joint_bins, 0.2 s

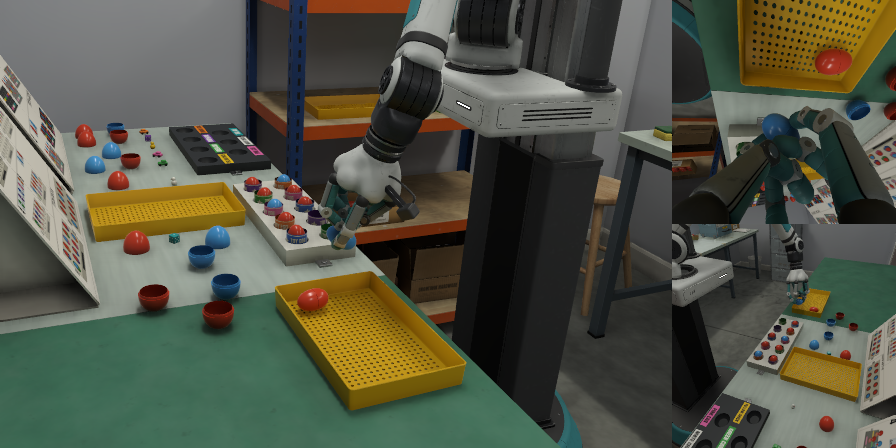R joints -49 38 107 -33 42 114, 462 320 93, 26 -27 -93, 73 -58 37, 20, tips 0 29 98, 21 -6 148, 5 -12 114, -6 -11 115, -21 -5 148. Torso joints 714. Camera 815 1249 527, -32 -86 -39, -94 33 5

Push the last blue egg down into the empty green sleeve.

125 122 147 97 135 170 36 128 128 128 128 128 128 128 128 128 128 128 128 128 128 128 128
